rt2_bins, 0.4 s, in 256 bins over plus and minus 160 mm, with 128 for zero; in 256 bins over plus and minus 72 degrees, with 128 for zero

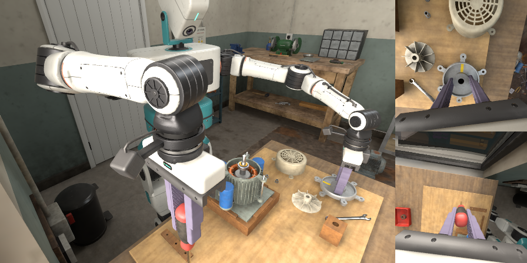R 581 -302 260, 0 0 -100, -98 -17 0, 28. L 604 312 36, 0 0 -100, -40 92 0, 47. Base. Camera 806 -425 597, -72 49 -49, 57 82 -2

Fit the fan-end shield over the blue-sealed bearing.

0 128 128 128 128 128 128 254 128 128 155 128 128 128 182 128 128 128
